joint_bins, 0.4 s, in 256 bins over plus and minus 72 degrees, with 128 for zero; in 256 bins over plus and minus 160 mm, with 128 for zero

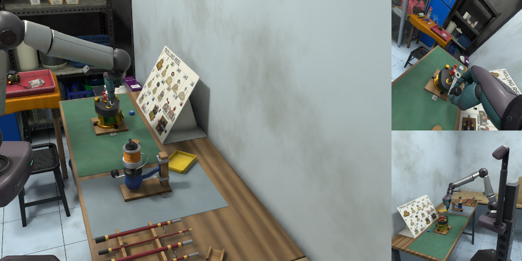R joints -3 22 27 94 41 63 -99, 402 321 187, -5 17 -98, -30 94 17, 11, tips 15 28 124, 15 63 126, 6 45 63, -10 43 56, -22 42 51. Torso joints 575. Base. Camera 639 -1053 794, 5 88 -48, 100 -5 3

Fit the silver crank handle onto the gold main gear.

128 129 128 128 127 127 127 0 128 128 128 128 128 128 128 128 128 128 128 128 128 128 128 128 128 128 128
